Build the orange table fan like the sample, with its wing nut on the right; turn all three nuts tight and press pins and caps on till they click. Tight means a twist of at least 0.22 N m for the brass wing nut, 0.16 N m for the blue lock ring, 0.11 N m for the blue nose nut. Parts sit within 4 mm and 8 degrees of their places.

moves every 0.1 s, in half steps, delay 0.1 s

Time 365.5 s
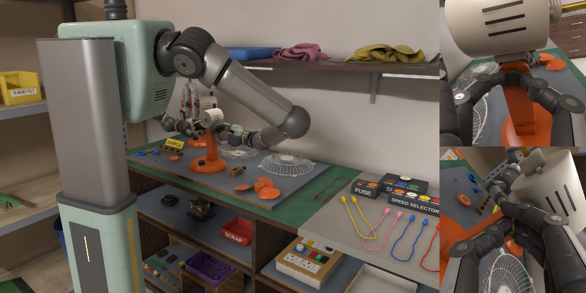C518 R496603609422500563532414539000t500491644i523497642m500508647r477506646e553564492 L482606623581498441444526421015t500517644i523413642m500485646r477413642e373560615

R496498498
Rt500499499i500502500m500501499r500501499
Rt500499499i500502500
Rt500495500i500505501m500504500r500504500
Rt500495500m500504500r500505500
Rt500497500r500505500 Lt500473487m500543471
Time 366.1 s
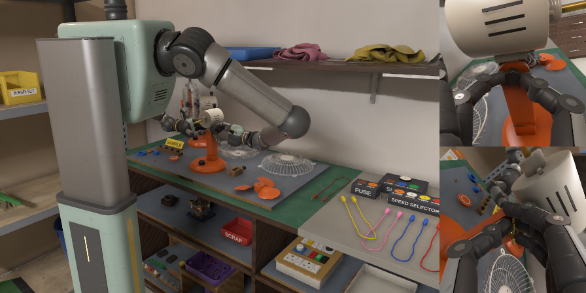C518 R496604609422500563532414539004t500489643i523499642m500511647r477509646e553564492 L482606623581498441444526421015t500517644i523413642m500485646r477413642e373560615

Rt500499500i500502500m500501500r500504500
R504498496i500505501m500501500
R510498491500500500500t500499501i500509502
R515498487i500510503r500500501
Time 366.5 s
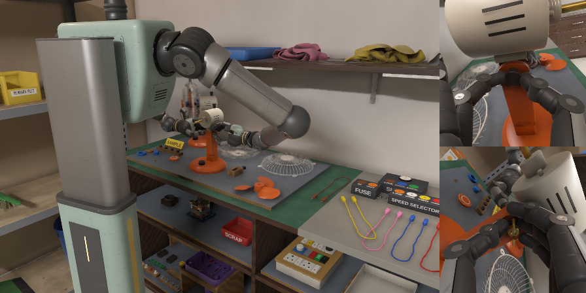C518 R496603609422500563531413539010t500486643i523503643m500514647r477514646e554564492 L482606623581498441444526421015t500517644i523413642m500485646r477413642e373560615

R515498484t500498502r500500501
R509500486518500487500t500499501i500505502
R503506492550500460500
R500508494573500441500
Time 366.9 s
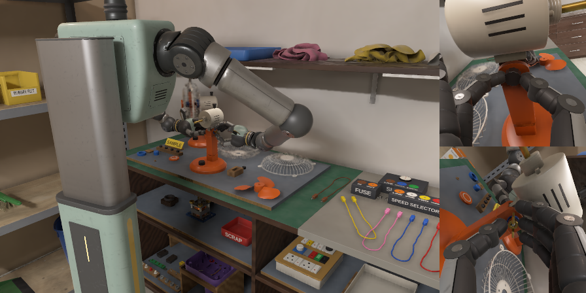C518 R499604606422500563528411535012t500484645i523512646m500514647r477514647e555563490 L482606623581498441444526421015t500517644i523413642m500485646r477413642e373560615

R499508496581500434500i500501500
R499508499584500434500
R499508501584500434500
R500508503582500433500e506486524
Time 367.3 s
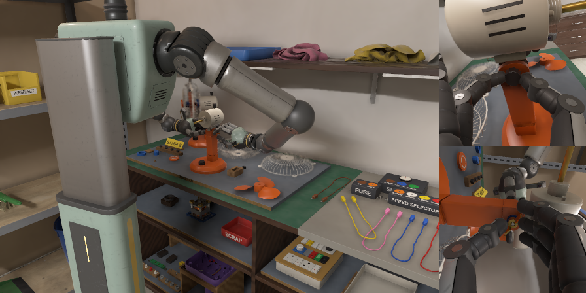C518 R499606606422500563483404479012t500484645i523514647m500514647r477514647e556560492 L482606623581498441444526421015t500517644i523413642m500485646r477413642e373560615

R501506504582500433500e506484524
R504504504584500434500
R503504506584500434500
R504500507584500434500
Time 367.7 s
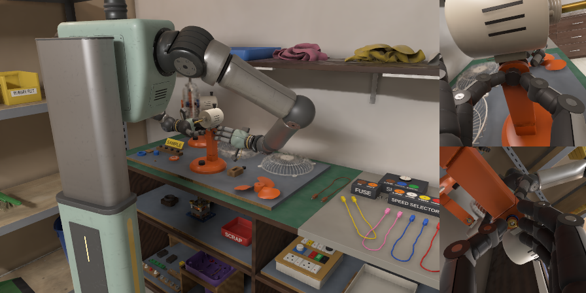C518 R500608607422500563442460429012t500484645i523514647m500514647r477514647e558557497 L482606623581498441444526421015t500517644i523413642m500485646r477413642e374560615

R505498506581500434500
R504498504581500434500
R504496504584500434500
R503494506582500436500
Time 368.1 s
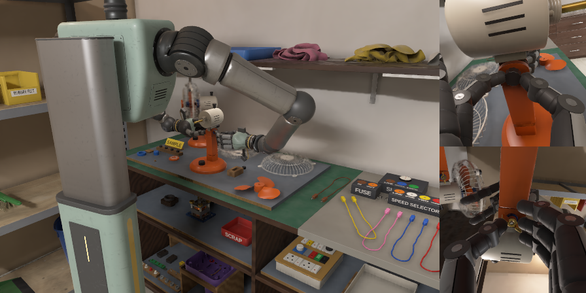C518 R501608609422501563442537427012t500484645i523514647m500514647r477514647e559554501 L482606623581498441444526421015t500517644i523413642m500485646r477413642e374560615

R503492506582500436500e505484526
R498492507565500449500
R490494509532500473500
R483498511
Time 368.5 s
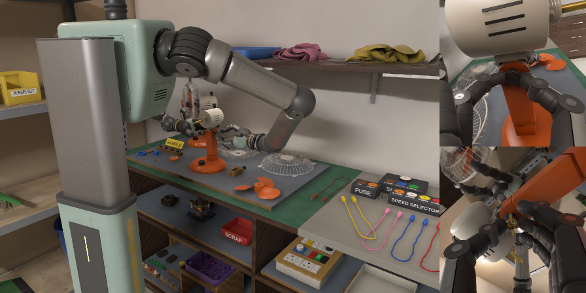C518 R502607610422500563466584458012t500484645i523514647m500514647r477514647e559552504 L482606623581498441444526421015t500517644i523413642m500485646r477413642e374560615

R480498510
R485498508
R491498505
Rt500503500i500497500m500496500r500496500
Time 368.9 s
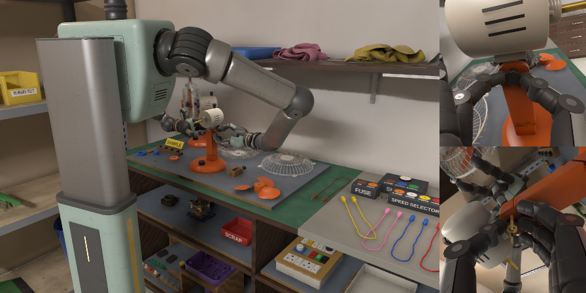C518 R499607613422501563469587461012t500484645i523514647m500514647r477514647e559552507 L482606623581498441444526421015t500517644i523413642m500485646r477413642e374560615

Rt500505500i500495500m500495500r500494500
Rm500495500
Rt500505500i500495500m500494500r500494500
Rt500499500i500495500m500494500r500494500
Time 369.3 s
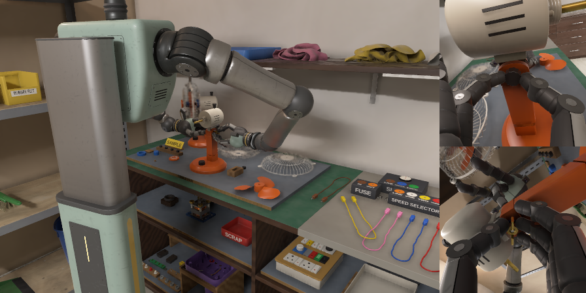C518 R499606613422501563469586461005t500487645i523510647m500510647r477509647e559552507 L482606623581498441444526421015t500517644i523413642m500485646r477413642e374560615

R497500497i500495500m500499500
Rt500505498i500499499m500497498r500498499
Rt500515494i500496498m500494497r500496497
Rt500519492i500495497m500492497r500495497
